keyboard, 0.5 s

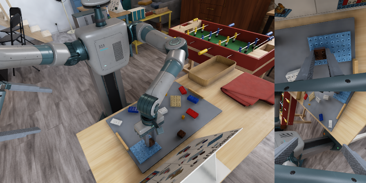R -347 346 341, 36 68 65, -39 74 -56, 128. L -1 688 414, 0 100 0, -83 0 -56, 30. Camera 732, -6 65 75, 100 10 0

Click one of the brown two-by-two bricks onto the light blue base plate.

L> a1 f8 s1 x12
